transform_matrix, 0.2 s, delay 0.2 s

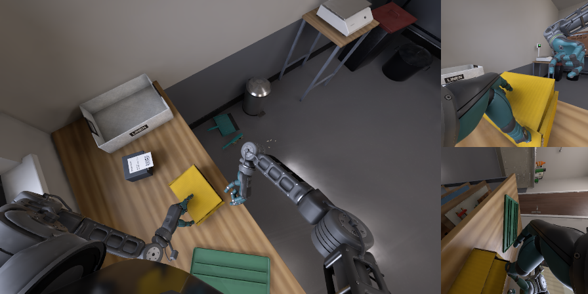R 290 20 136, -59 50 -63, -65 -76 0, 24, tips 15 20 124, 15 75 126, 6 43 74, -10 40 66. L 173 148 88, 48 -38 -79, -85 -44 -30, 68, tips 18 8 123, 16 -106 123, 6 -43 74, -10 -40 66. Base. Head 26 69. Camera 210 24 895, 33 16 -93, 43 -90 0
right matrix: 0.475 -0.652 -0.592 0.290 -0.412 -0.758 0.505 0.020 -0.778 0.005 -0.629 0.136; gripper: 0.024; thumb: 0.015 0.020 0.124; index: 0.015 0.075 0.126; middle: 0.006 0.043 0.074; ring: -0.010 0.040 0.066
left matrix: 0.239 -0.846 0.476 0.173 -0.814 -0.442 -0.378 0.148 0.530 -0.297 -0.794 0.088; gripper: 0.068; thumb: 0.018 0.008 0.123; index: 0.016 -0.106 0.123; middle: 0.006 -0.043 0.074; ring: -0.010 -0.040 0.066
base: 0.000 0.000 0.000
head: 0.448 1.201

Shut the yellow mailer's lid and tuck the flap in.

right matrix: 0.473 -0.652 -0.592 0.307 -0.411 -0.758 0.507 0.009 -0.779 0.003 -0.627 0.166; gripper: 0.026; thumb: 0.015 0.019 0.125; middle: 0.006 0.044 0.074; ring: -0.010 0.040 0.065
left matrix: 0.253 -0.854 0.454 0.174 -0.807 -0.445 -0.389 0.148 0.534 -0.268 -0.802 0.085; gripper: 0.064; thumb: 0.019 0.008 0.123; index: 0.013 -0.101 0.125
